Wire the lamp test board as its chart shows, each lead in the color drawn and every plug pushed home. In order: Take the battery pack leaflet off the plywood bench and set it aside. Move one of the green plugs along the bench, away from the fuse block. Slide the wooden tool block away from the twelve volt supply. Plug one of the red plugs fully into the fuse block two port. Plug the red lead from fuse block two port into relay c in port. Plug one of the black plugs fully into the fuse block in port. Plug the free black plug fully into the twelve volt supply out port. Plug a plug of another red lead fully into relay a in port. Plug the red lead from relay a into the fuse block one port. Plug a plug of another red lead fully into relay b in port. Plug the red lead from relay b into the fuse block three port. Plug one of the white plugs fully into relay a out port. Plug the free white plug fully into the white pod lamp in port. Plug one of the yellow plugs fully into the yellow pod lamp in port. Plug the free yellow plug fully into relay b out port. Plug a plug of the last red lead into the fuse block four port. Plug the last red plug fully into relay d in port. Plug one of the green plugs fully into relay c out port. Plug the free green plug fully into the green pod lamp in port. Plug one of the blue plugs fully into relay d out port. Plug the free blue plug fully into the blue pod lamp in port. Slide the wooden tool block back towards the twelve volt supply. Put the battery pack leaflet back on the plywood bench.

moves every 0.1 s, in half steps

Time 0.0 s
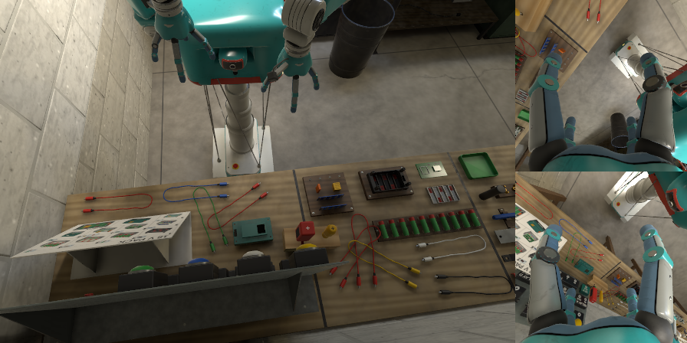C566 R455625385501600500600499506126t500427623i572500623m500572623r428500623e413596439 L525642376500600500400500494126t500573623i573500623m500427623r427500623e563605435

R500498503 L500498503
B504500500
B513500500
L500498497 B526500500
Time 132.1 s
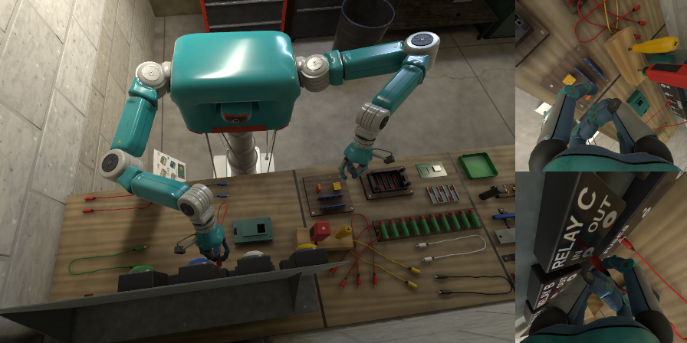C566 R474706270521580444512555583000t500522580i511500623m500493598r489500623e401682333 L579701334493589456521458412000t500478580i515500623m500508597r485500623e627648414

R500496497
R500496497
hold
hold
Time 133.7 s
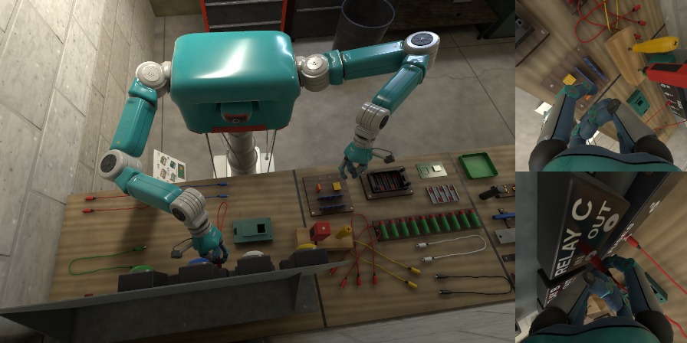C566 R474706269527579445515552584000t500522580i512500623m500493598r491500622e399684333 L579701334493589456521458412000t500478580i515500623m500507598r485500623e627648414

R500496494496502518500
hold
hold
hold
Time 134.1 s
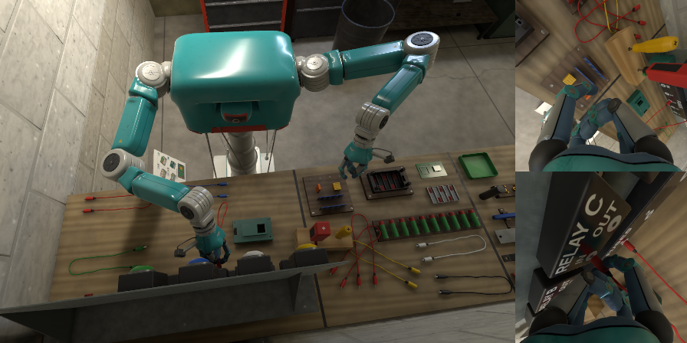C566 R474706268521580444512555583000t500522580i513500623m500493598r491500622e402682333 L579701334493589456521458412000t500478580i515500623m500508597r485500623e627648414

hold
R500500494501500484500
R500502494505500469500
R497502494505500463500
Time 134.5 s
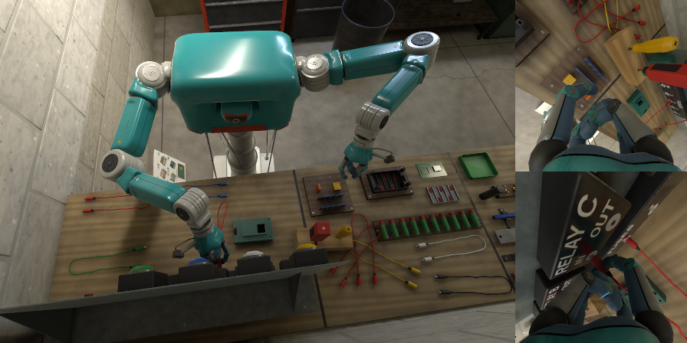C566 R474706268526579445516553584000t500522580i513500623m500493598r491500622e399684333 L579701334493589456521458412000t500478580i515500623m500507598r485500623e627648414

R497502494504500467500
R499500496500500492500
R503498494496500518500
R506496494495500534500
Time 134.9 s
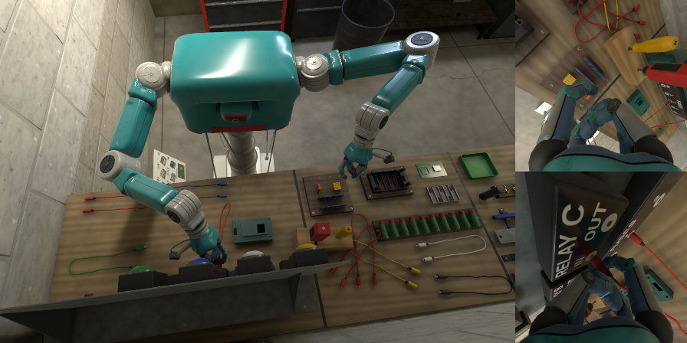C566 R474706268534577446520550584000t500522580i513500623m500493598r491500622e397686334 L579701334493589456521458412000t500478580i515500623m500508598r485500623e627648414

R504496496495502537500
R501498496496502524500
hold
hold
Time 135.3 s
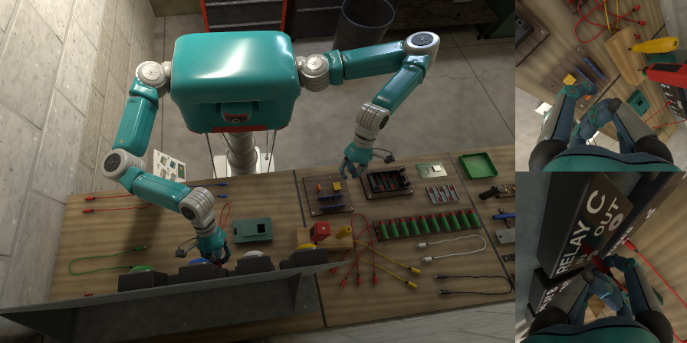C566 R474706268521580444512554583000t500522580i513500624m500493598r492500621e402682332 L579701334493589456521458412000t500478580i515500623m500508597r485500623e627648414

hold
Ri502500500m500492494r499500498
Ri504500500m500490489r491500500
Ri504500500r491500500
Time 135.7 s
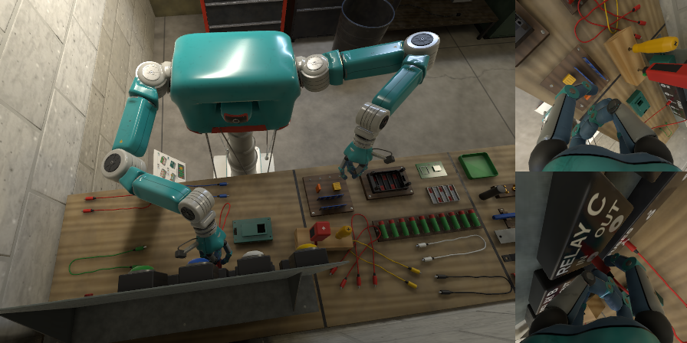C566 R474706268520580444512555583000t500522580i516500624m500493599r488500620e403682332 L579701334493589456521458412000t500478580i515500623m500507598r485500623e627648414

R500498500r491500499
Ri501500500r492500500
Ri499500500r497500502
Rr500500503
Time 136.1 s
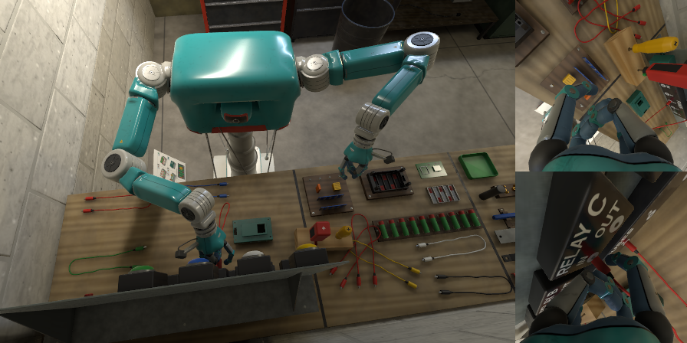C566 R474706268520580444512555583000t500522580i517500624m500493598r481500621e403682332 L579701334493589456521458412000t500478580i515500623m500508597r485500623e627648414

Rr502500502
hold
Rr502500501
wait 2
R497498506497496500500
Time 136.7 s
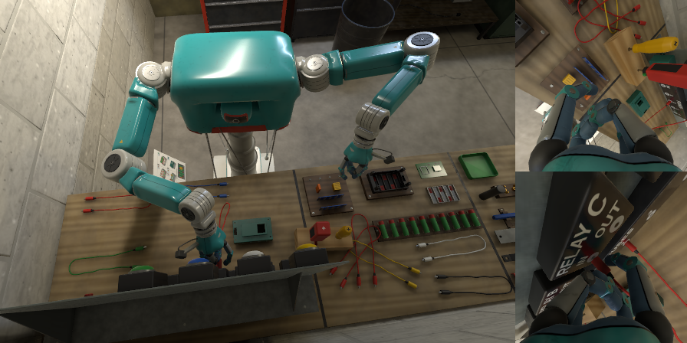C566 R474706268520580444512555583000t500522580i516500624m500493599r483500623e403682332 L579701334493589456521458412000t500478580i515500623m500507598r485500623e627648414

R496498510496490499500
R496500513496490499500
R496500513496490499500
R497498511496490501500
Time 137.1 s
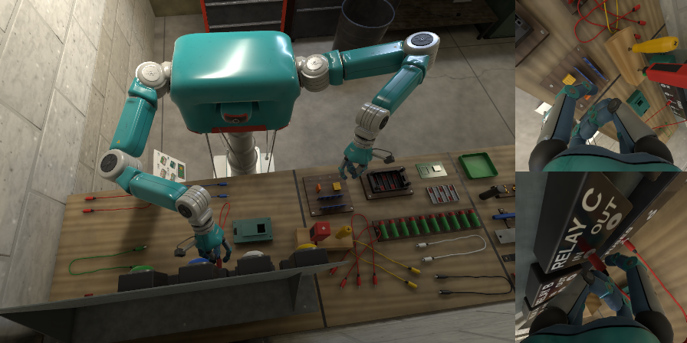C566 R474707270525578443507557582000t500522580i516500624m500493598r483500623e399683333 L579701334493589456521458412000t500478580i515500623m500508597r485500623e627648414

R496498510497492500500
hold
Rm500491489
hold
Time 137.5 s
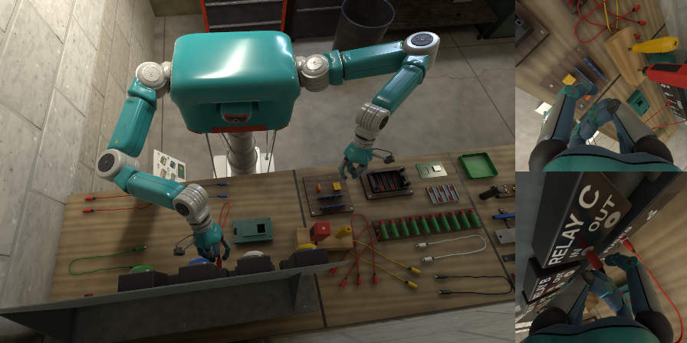C566 R473707271527578443504558581000t500522580i516500624m500492598r483500623e397684334 L579701334493589456521458412000t500478580i515500623m500507598r485500623e627648414

hold
Ri485500495r514500495
Ri481500490r519500490
R500498503i482500489r518500489
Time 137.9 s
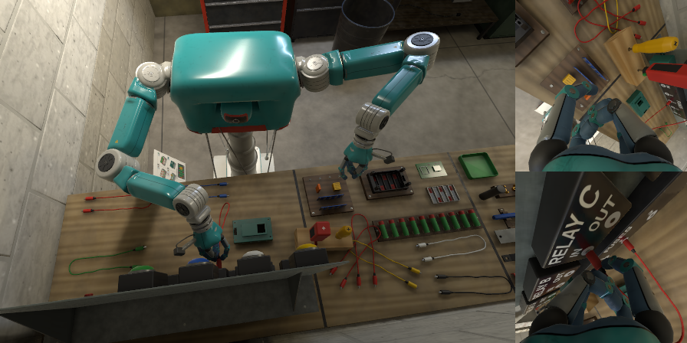C566 R473707271527578443504558581000t500522580i510500621m500493598r490500621e397684334 L579701334493589456521458412000t500478580i515500623m500508598r485500623e627648414

Ri482500488r518500488
Ri483500488r517500488
hold
hold
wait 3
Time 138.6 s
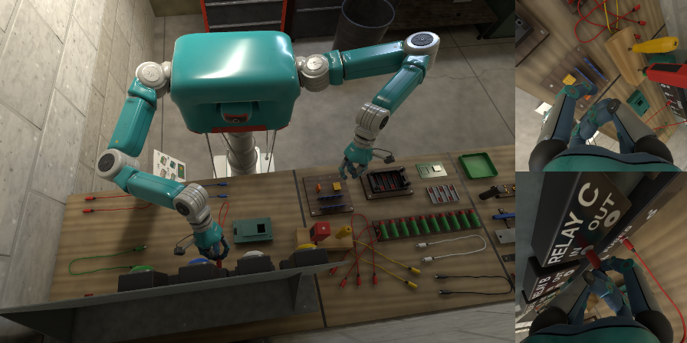C566 R473707271527578443504558581000t500522580i508500620m500493598r491500620e397684334 L579701334493589456521458412000t500478580i515500623m500507598r485500623e627648414

R501496496
R503496494499500499500
R501496490499500493500
R500498486501500484500
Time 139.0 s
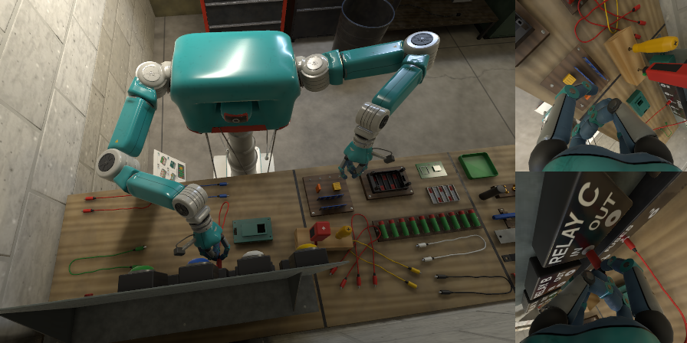C566 R474707271530577443506558581000t500522580i508500620m500493598r491500620e397684334 L579701334493589456521458412000t500478580i515500623m500508597r485500623e627648414

R498498484501500476500
R498498487502500472500
R497498489502500472500
R498500490503502475500
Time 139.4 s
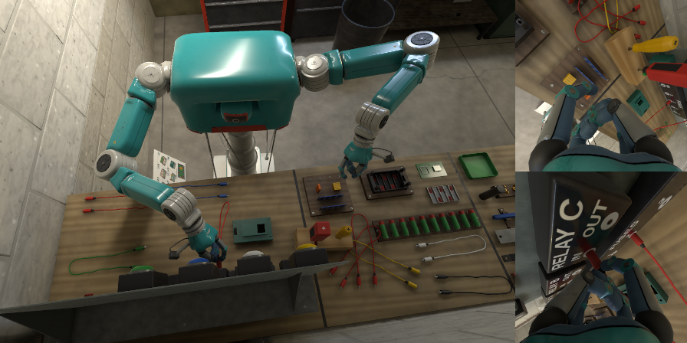C566 R473707270544571445516554583000t500522580i508500620m500493598r491500620e393689336 L579700334493589455521458412000t500478580i515500623m500507598r485500623e627648414

R498500490500502483500
hold
hold
Ri498500497m500491494r502500496
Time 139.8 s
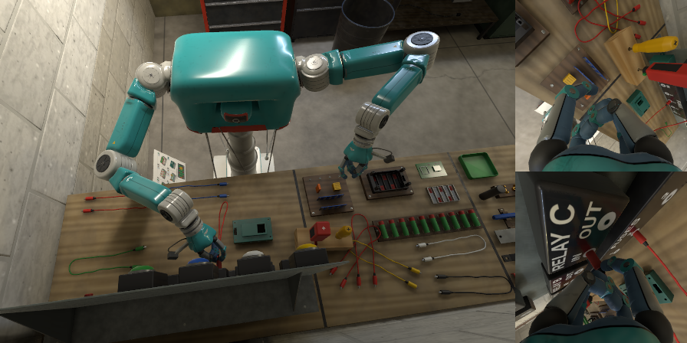C566 R473707270547569445519553583000t500522580i508500620m500493598r491500620e391691337 L579700334493589455521458412000t500478580i515500623m500508598r485500623e627648414

Ri509500499m500490489r491500499
hold
Ri509500499r491500499
Ri508500500r490500499
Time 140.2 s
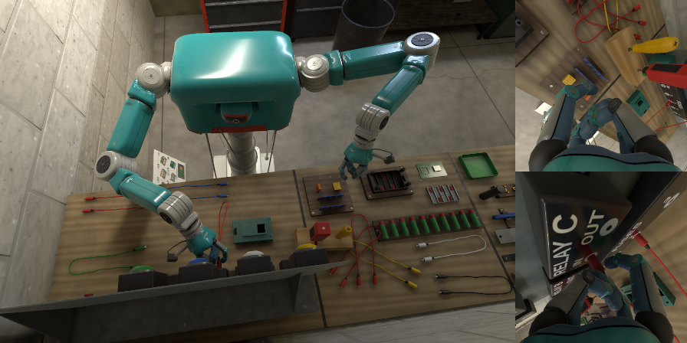C566 R473707268547569445520553583000t500522580i516500618m500492598r482500618e391691337 L579701334493589456521458412000t500478580i515500623m500508597r485500623e627648414

R501496504i502500503r498500502
Ri497500503m500491489r505500502
Ri494500502r509500501
Ri497500502r506500502
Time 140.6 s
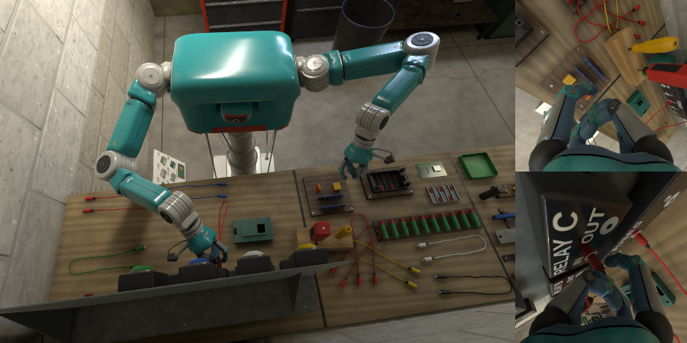C566 R473707268547569445520553583000t500522580i516500621m500493598r483500620e391691337 L579701334493589456521458412000t500478580i515500623m500507598r485500623e627648414

Ri499500502r502500503
hold
hold
R492484517 L493478501
R481472534500498500500 L486456500
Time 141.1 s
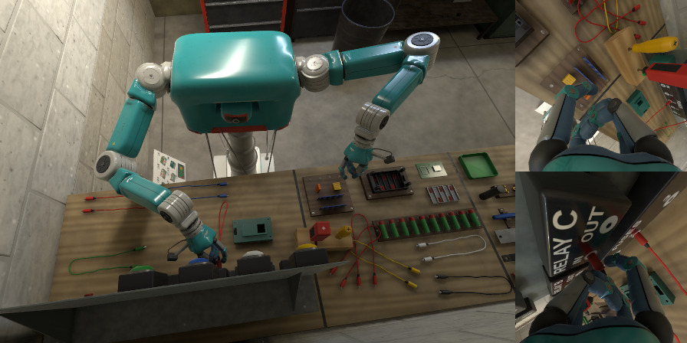C566 R473706269547569445520553583000t500522580i515500623m500493598r485500623e390691337 L578699334493589456521458412000t500478580i515500623m500508597r485500623e627647414

R464462551500496503500 L477436500
R450460566499492504500 L472426498
R440462573497488509500 L460430492496498499500
R434468576497484511500 L449440484493494499500
